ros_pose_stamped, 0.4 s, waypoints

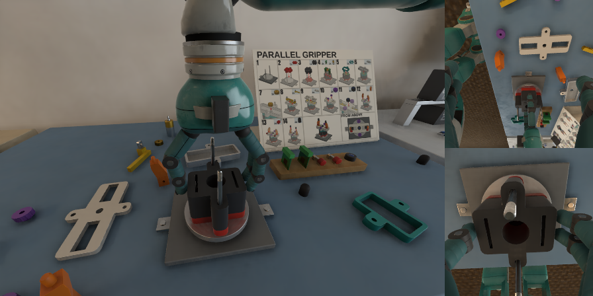R 378 -38 86, 0 -1 -100, 0 -100 1, 86, tips 0 -55 146, 12 47 147, -12 47 147. L 344 254 224, 0 -30 -95, 100 -7 3, 126, tips 0 75 145, 12 -74 147, -12 -74 147. Base. Head -9 30. Camera 197 -15 252, 85 -14 -51, -16 -99 0
right_pose: {position: {x: 0.3785, y: -0.0376, z: 0.0861}, orientation: {x: 1.000, y: -0.002, z: -0.002, w: 0.005}}
right_gripper: {position: 0.0855}
right_thumb: {thumb_x: 0.0000, thumb_y: -0.0552, thumb_z: 0.1456}
right_index: {index_x: 0.0115, index_y: 0.0474, index_z: 0.1469}
right_middle: {middle_x: -0.0115, middle_y: 0.0474, middle_z: 0.1468}
left_pose: {position: {x: 0.3441, y: 0.2536, z: 0.2244}, orientation: {x: 0.724, y: 0.672, z: -0.103, w: 0.114}}
left_gripper: {position: 0.1261}
left_thumb: {thumb_x: 0.0000, thumb_y: 0.0751, thumb_z: 0.1454}
left_index: {index_x: 0.0115, index_y: -0.0741, index_z: 0.1465}
left_middle: {middle_x: -0.0115, middle_y: -0.0741, middle_z: 0.1465}
base: {forward: 0.0000, left: 0.0000, turn_left: 0.000}
head: {pan: -0.162, tilt: 0.532}

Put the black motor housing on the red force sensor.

right_pose: {position: {x: 0.3785, y: -0.0375, z: 0.0911}, orientation: {x: 1.000, y: -0.002, z: -0.002, w: 0.005}}
right_gripper: {position: 0.0870}
right_thumb: {thumb_x: 0.0000, thumb_y: -0.0532, thumb_z: 0.1456}
right_index: {index_x: 0.0115, index_y: 0.0514, index_z: 0.1469}
right_middle: {middle_x: -0.0115, middle_y: 0.0514, middle_z: 0.1468}
left_pose: {position: {x: 0.3441, y: 0.2536, z: 0.2246}, orientation: {x: 0.724, y: 0.672, z: -0.103, w: 0.114}}
base: {forward: -0.0001, left: -0.0001, turn_left: 0.000}
head: {pan: -0.160, tilt: 0.532}
